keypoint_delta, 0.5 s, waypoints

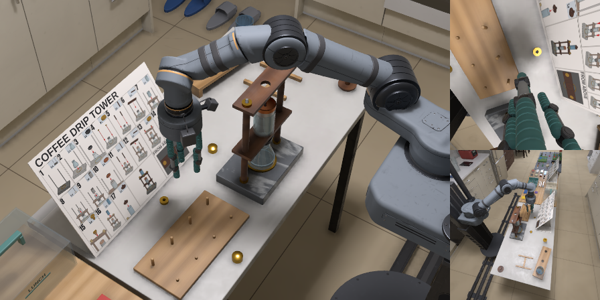R -98 1215 1036, 2 100 0, -98 2 18, 44. Base. Camera 1369, 0 74 67, 100 0 0

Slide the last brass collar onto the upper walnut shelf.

R440608507497500500497498500
